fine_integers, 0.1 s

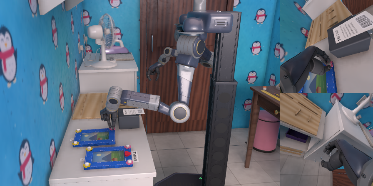R 283 -518 94, 0 0 -100, 100 -9 0, 30, tips 15 24 124, 24 69 126, 6 69 125, -10 40 66, -21 39 60. L 459 179 35, 0 0 -100, -50 87 0, 7, tips 14 -33 125, 24 -56 125, 6 -55 125, -10 -42 58, -21 -41 52. Base. Camera 186 1383 640, 10 -94 -33, -99 -10 0
28273,-51774,9393,23165,21216,45,3019,1504,2414,12411,2398,6920,12558,619,6945,12520,-979,3999,6612,-2130,3902,5965,45911,17892,3481,8094,-30321,-67,730,1426,-3319,12470,2413,-5568,12520,575,-5530,12504,-979,-4235,5761,-2121,-4143,5200,0,0,0

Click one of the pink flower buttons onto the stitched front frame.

29405,-49430,9320,22970,21445,53,2583,1505,2708,12363,2352,6769,12511,619,6748,12472,-1064,4004,6620,-2064,3906,5973,45932,17923,3274,8100,-30325,-65,0,1475,-3719,12420,2362,-5317,12470,575,-5331,12454,-1001,-4215,5829,-2085,-4152,5193,-1,-20,2
